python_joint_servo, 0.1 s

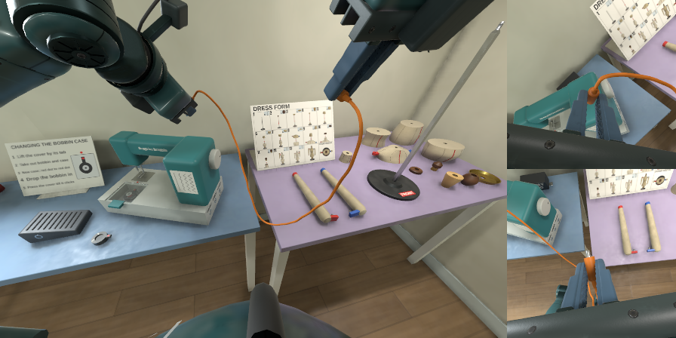R joints 130 38 -73 113 -72 99 59, 362 -99 478, 50 16 -85, 36 -93 4, 12. L joints 107 47 -68 126 68 -99 27, 459 160 418, 79 -1 -61, -45 -69 -57, 13. Torso joints 309. Base. Head 3 38. Camera 115 4 530, 79 4 -61, 5 -100 0
right.servo_j([2.264, 0.668, -1.269, 1.969, -1.250, 1.728, 1.034])
right.gripper.move(0.012)
left.servo_j([1.859, 0.813, -1.181, 2.206, 1.182, -1.728, 0.470])
left.gripper.move(0.013)
torso.move(0.309)
base.move(0.000, 0.000, 0.000)
head.move(0.050, 0.662)

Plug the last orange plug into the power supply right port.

right.servo_j([2.245, 0.637, -1.281, 1.951, -1.317, 1.677, 1.032])
right.gripper.move(0.000)
left.servo_j([1.797, 0.757, -1.298, 2.240, 1.035, -1.691, 0.465])
left.gripper.move(0.000)
torso.move(0.310)
